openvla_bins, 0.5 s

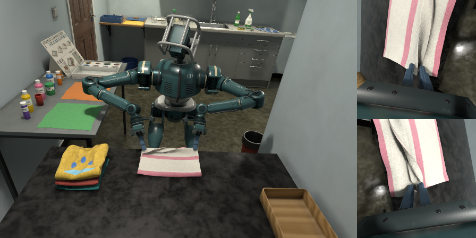R -178 150 1210, 27 96 -7, 7 -10 -99, 15. L 87 152 1245, -19 98 -11, -7 10 99, 15. Base. Camera 1540, 8 -85 -52

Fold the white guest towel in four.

129 109 138 129 128 128 42 128 109 137 129 128 128 59 128 128 128
